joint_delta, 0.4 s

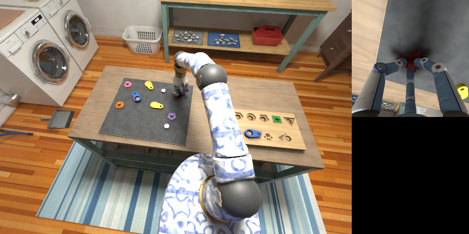R joints -15 66 11 56 -12 58 -56, 640 210 39, 1 0 -100, 14 99 0, 17, tips 0 -17 147, 15 9 147, -14 8 147. Torso joints 543. Base. Camera 8 159 777, 52 6 -85, 12 -99 0

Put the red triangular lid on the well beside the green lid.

R505491502510504498501483t500508497i490495496m507496495
